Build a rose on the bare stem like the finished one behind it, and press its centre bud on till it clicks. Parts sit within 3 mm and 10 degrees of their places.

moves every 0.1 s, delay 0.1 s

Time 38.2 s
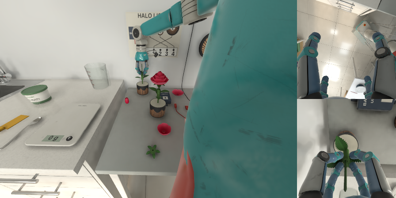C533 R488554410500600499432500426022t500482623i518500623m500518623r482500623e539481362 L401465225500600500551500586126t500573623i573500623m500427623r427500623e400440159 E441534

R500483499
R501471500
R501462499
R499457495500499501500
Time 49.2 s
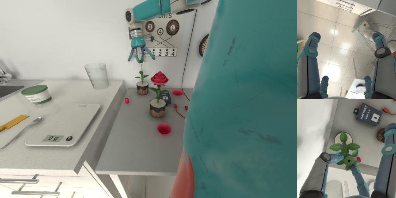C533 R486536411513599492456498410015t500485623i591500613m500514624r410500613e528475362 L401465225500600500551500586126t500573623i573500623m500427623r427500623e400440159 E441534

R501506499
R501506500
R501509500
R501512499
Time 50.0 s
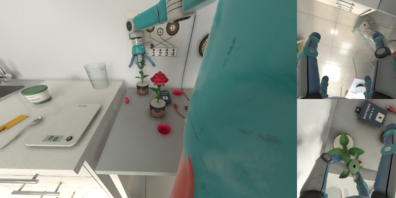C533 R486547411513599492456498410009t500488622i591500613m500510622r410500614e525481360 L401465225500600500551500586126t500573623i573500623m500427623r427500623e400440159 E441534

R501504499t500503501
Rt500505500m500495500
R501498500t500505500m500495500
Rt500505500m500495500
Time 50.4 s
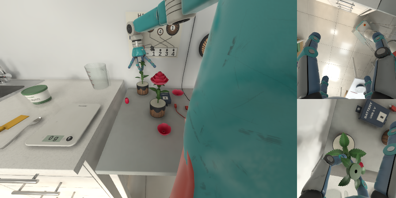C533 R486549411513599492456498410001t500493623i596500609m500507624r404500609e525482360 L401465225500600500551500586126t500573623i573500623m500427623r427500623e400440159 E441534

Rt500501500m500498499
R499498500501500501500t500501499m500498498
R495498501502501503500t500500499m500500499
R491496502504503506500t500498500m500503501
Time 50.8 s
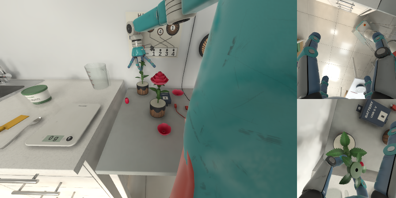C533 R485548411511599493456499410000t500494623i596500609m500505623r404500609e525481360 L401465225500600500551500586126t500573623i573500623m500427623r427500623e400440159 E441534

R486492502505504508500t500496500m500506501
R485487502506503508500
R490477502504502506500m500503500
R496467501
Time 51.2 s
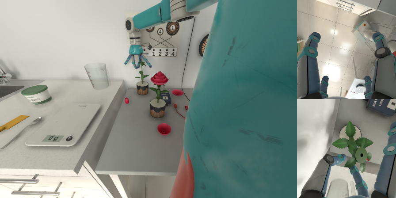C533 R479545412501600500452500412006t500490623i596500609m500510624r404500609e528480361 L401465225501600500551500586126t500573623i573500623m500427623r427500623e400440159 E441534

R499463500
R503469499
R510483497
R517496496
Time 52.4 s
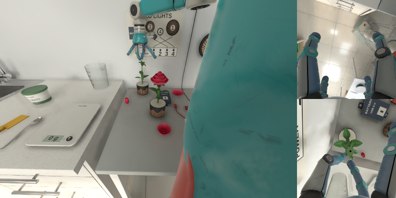C533 R486532411500600500452500412007t500490623i596500608m500510624r404500609e541472363 L401465225500600500551500586126t500573623i573500623m500427623r427500623e400440159 E441534

R501503499
R501503499
R501503500
R501503500
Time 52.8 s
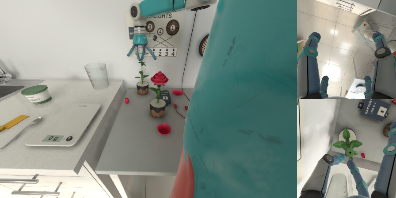C533 R487534411500600500452500412007t500490623i596500608m500510624r404500609e541472363 L401465225500600500551500586126t500573623i573500623m500427623r427500623e400440159 E441534

R501503499
R501503499
R501503499
R501503500
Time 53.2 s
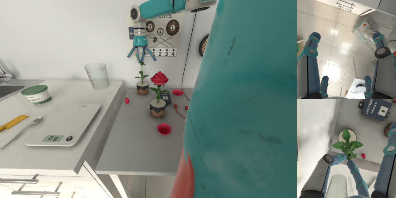C533 R487535411500600500452500412007t500490623i596500608m500510624r404500609e541473363 L401465225500600500551500586126t500573623i573500623m500427623r427500623e400440159 E441534

R501502500
hold
R501499499
hold
hold
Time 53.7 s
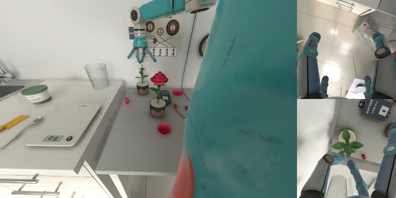C533 R487537411500600500452500412007t500490623i596500608m500510624r404500609e540474363 L401465225500600500551500586126t500573623i573500623m500427623r427500623e400440159 E441534

R502489499
R505480495500501500500e511486500
R516482482501503501500
R527491470500505501500
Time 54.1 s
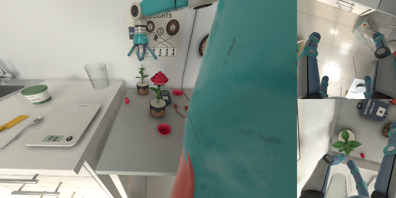C533 R488532409500600500451500413007t500490623i596500608m500510624r404500609e543471363 L401465225501600500551500586126t500573623i573500623m500427623r427500623e400440159 E441534

R527496470499504500500
R520497478500503500500
R509499488500502500500
R503499496
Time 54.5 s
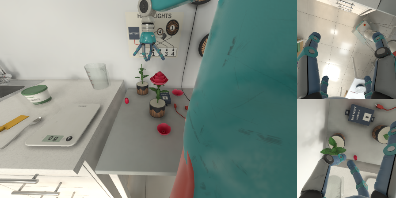C533 R498531398500600501446501416007t500490623i596500608m500510624r404500609e558464362 L401465225500600500551500586126t500573623i573500623m500427623r427500623e400440159 E441534

hold
hold
hold
hold
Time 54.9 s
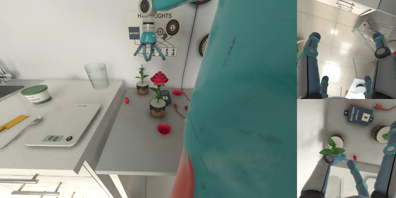C533 R498531398500600500446500416007t500490623i596500608m500510624r404500609e559464361 L401465225500600500551500586126t500573623i573500623m500427623r427500623e400440159 E441534

Rt500497501i499500501m500503501r501500501
Rt500482505i494500505m500518505r506500505
Rt500460505i485500510m500540505r515500510
Rt500449501i480500513m500554500r520500513
Rt500454495i482500510m500547495r518500510
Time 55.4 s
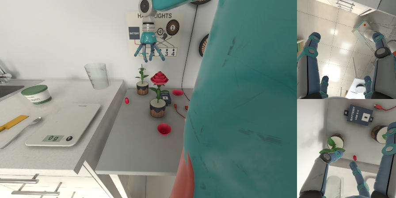C533 R498531398500600500446500416056t500464629i588500615m500534629r413500615e559464361 L401465225500600500551500586126t500573623i573500623m500427623r427500623e400440159 E441534

hold
Ri494500503
hold
hold
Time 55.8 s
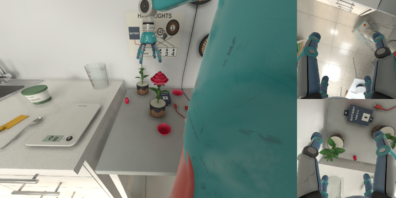C533 R498531398500600500446500416126t500428623i574500623m500570624r426500623e559464361 L401465225500600500551500586126t500573623i573500623m500427623r427500623e400440159 E441534

hold
R508498493500501500500t500510500i491500500m500492500r509500500
R516499485500502500500t500513500i488500500m500488500r512500500
R528501478500503500500t500512500i489500500m500489500r511500500
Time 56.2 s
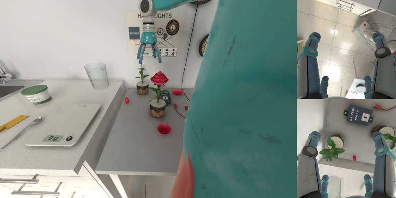C533 R500531396500600500445500417122t500432624i568500624m500568624r432500624e563462360 L401465225501600500551500586126t500573623i573500623m500427623r427500623e400440159 E441534

R537504474500504500500t500508499i490500499m500490499r510500499
R543511479500504501500t500506500i490500500m500491500r510500500
R544520488499504500500t500505500i496500500m500496500r504500500
R542528500499505500500t500505500i495500500m500496500r505500500
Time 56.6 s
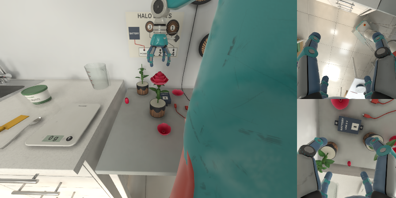C533 R514534388500600501441501419099t500443623i556500623m500556623r444500623e573454356 L401465225501600500551500586126t500573623i573500623m500427623r427500623e400440159 E441534

R538533510500505500500t500497500i496500500m500496500r504500500
R536535516500504500500t500498500i498500500m500498500r503500500
R534536518500503500500t500502500i499500500m500499500
R534536519500504500500t500504500i496500500m500496500r504500500
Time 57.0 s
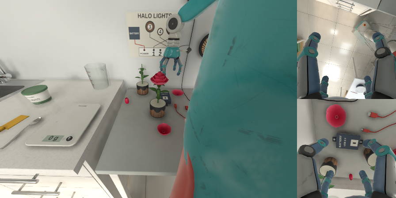C533 R530548391500600500436500424095t500444623i552500623m500552623r448500623e577454354 L401465225501600500551500586126t500573623i573500623m500427623r427500623e400440159 E441534

R534536518500504500500t500504500i500500499m500500499r500500499
R533535518500504500500t500502500i496500500m500496500r504500500
R531533516500503499500i502500500m500502500r498500500
R522528511501502499500e494521505
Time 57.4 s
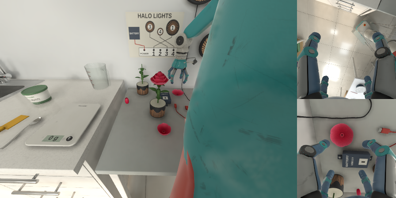C533 R544564399499600499431499427089t500448623i550500623m500550623r450500623e576462356 L401465225500600500551500586126t500573623i573500623m500427623r427500623e400440159 E441534

R512522506i502500500m500502500e495516503
R504511503501501500500e497510502
R502503500500501500500e499503500
hold
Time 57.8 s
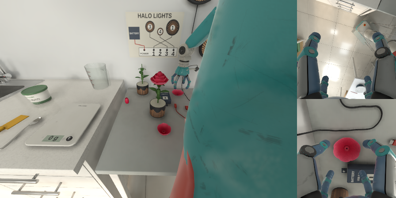C533 R550574403500600500429500429089t500448623i551500623m500551623r449500623e575470357 L401465225501600500551500586126t500573623i573500623m500427623r427500623e400440159 E441534

R500498499
R500499500
R498509499
R497519499
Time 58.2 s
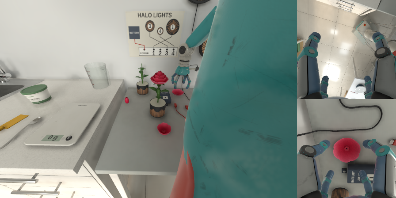C533 R550573403500600500429500429089t500448623i551500623m500551623r449500623e574469357 L401464225500600500551500586126t500573623i573500623m500427623r427500623e400440159 E441534

R498525499
R499526499
R500522499
R501516499
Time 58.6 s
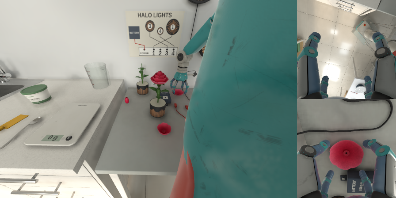C533 R549583402500600500429500429089t500448623i551500623m500552623r448500623e572477358 L401464225500600500551500586126t500573623i573500623m500427623r427500623e400440159 E441534

R501508499
hold
hold
Rt500505500i496500500m500496500r504500500
Rt500507500i493500500m500493500r507500500
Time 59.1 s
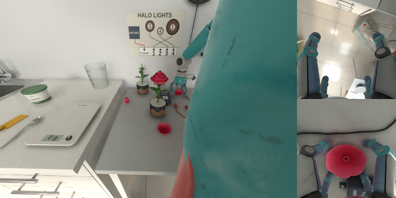C533 R549588402500600500429500429089t500448623i551500623m500551623r449500623e571481358 L401465225500600500551500586126t500573623i573500623m500427623r427500623e400440159 E441534

Rt500502500i497500500m500497500r503500500
Rt500501500i497500500m500497500r503500500
Rt500502500i495500500m500495500r505500500
hold
Rt500504500i495500500m500495500r505500500
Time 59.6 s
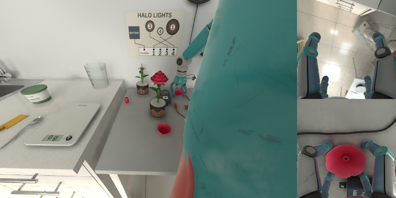C533 R549588402500600500429500429076t500455623i544500623m500544623r456500623e571481358 L401465225500600500551500586126t500573623i573500623m500427623r427500623e400440159 E441534

Rt500501500i499500500m500499500r501500500
Rt500502500i497500500m500497500r503500500
Rt500503500i499500500m500499500r502500500
R500499500t500502500i497500500m500497500r503500500
hold
R500497500t500502500i497500500m500496500r503500500
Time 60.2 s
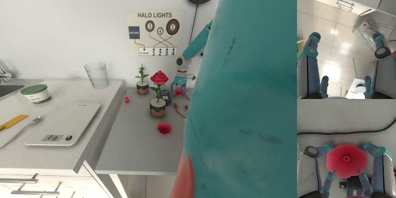C533 R549588402500600500429500429070t500457623i541500623m500541623r459500623e571481358 L401464225500600500551500586126t500573623i573500623m500427623r427500623e400440159 E441534

R500488500
R499477499m500497500
R494464498501500500500
R486455497
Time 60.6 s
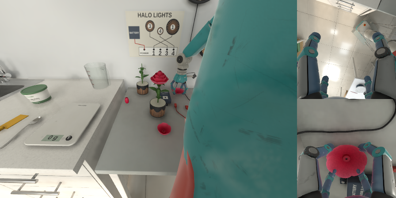C533 R549583402500600500429500429069t500458623i541500623m500540623r459500623e572477358 L401465225500600500551500586126t500573623i573500623m500427623r427500623e400440159 E441534

R474455494
R463461492
R458465491
R457465490e492487502
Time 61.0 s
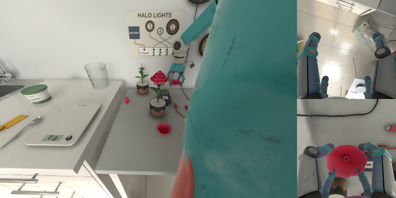C533 R538566400500600501429501429069t500458623i541500623m500540623r459500623e573465357 L401464225500600500551500586126t500573623i573500623m500427623r427500623e400440159 E441534

R457464490
R457465490
R457466490499500500500
R457466491
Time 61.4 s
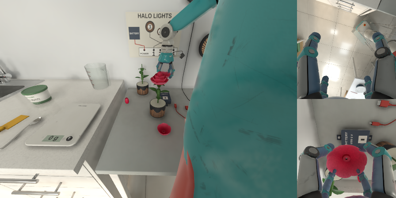C533 R518550395500600501429501429068t500458623i541500623m500540623r459500623e569461359 L401465225500600500551500586126t500573623i573500623m500427623r427500623e400440159 E441534

R456467495
R454470500
R453475510
R454482520
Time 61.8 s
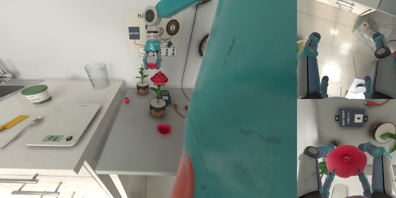C533 R501538393501600500430501429068t500458623i541500623m500540623r459500623e562463361 L401465225500600500551500586126t500573623i573500623m500427623r427500623e400440159 E441534

R457490528e450514506
R462495532
R470497528
R481499519
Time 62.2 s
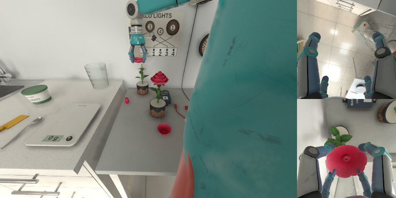C533 R482532404500600500430500429068t500458623i541500623m500540623r459500623e541469363 L401465225500600500551500586126t500573623i573500623m500427623r427500623e400440159 E441534

R491499510
Rt500501500m500499500
hold
hold
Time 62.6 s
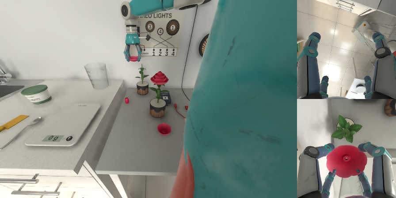C533 R476533410500600500430500429068t500458623i541500623m500540623r459500623e530472362 L401465225500600500551500586126t500573623i573500623m500427623r427500623e400440159 E441534

R507499500
R514500500
R520501500
R523502500
